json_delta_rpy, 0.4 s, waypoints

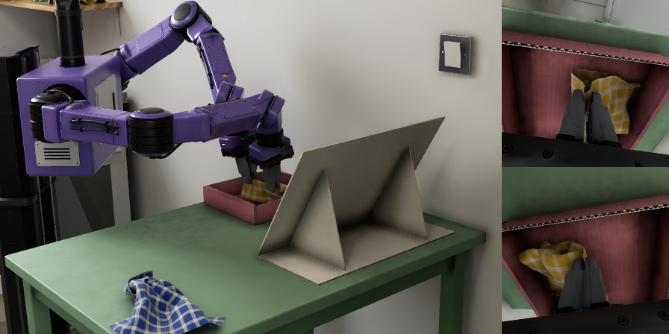R 555 -87 64, 3 22 -98, -73 -66 -17, 4. L 492 -18 64, 22 1 -98, 73 66 17, 10. Base. Camera 690 -2007 685, -9 95 -28, 100 9 -3

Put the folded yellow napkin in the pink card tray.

{"right": {"position": {"x": -20.7, "y": -18.1, "z": -26.1}, "rotation": {"roll": 1.3, "pitch": -1.2, "yaw": 0.0}, "grip": 0.07}, "left": {"position": {"x": -20.1, "y": -18.1, "z": -26.1}, "rotation": {"roll": 1.2, "pitch": -1.3, "yaw": -0.5}, "grip": 0.05}}
